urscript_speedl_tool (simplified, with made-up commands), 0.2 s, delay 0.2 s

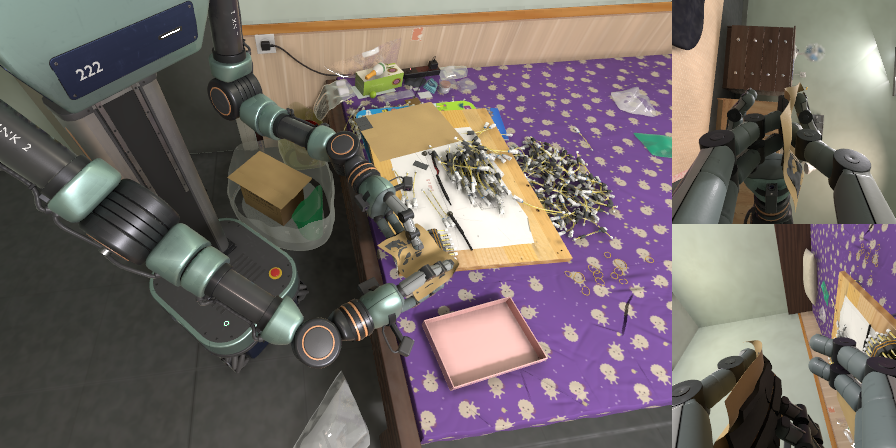R 176 529 280, 87 0 49, -6 99 10, 45, tips 0 -32 145, 12 31 146, -12 30 146. L 139 511 329, 49 8 -87, 4 -100 -7, 0, tips 0 8 147, 12 -7 148, -12 -7 148. Camera 1390, 1 81 59, 100 -1 0

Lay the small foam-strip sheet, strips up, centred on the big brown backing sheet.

right: speedl(in_tool([0.004, 0.001, 0.008, -0.01, 0.00, 0.64]), a=5)
right: rq_move(163)
right: set_thumb([0.000, 0.000, 0.000])
right: set_index([0.000, 0.000, 0.000])
right: set_middle([0.000, 0.000, 0.000])
left: speedl(in_tool([0.007, 0.058, 0.027, 0.00, 0.00, 0.00]), a=5)
left: rq_move(255)
left: set_thumb([0.000, 0.000, 0.000])
left: set_index([0.000, 0.000, 0.000])
left: set_middle([0.000, 0.000, 0.000])
